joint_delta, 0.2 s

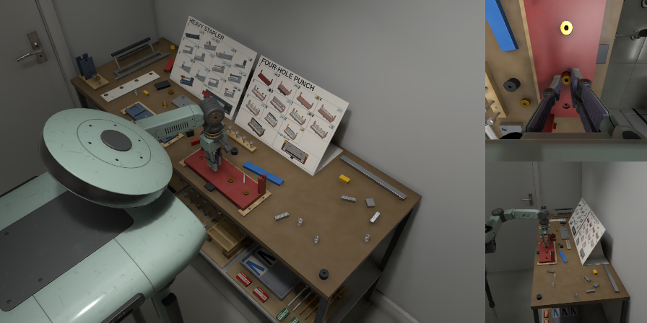R joints -91 101 83 112 78 92 69, 600 254 59, 0 0 -100, -100 0 0, 15. Torso joints 616. Base. Camera -78 -570 1201, 48 49 -73, 71 -70 0

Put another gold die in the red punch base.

R499494509504509494500485 B500500500
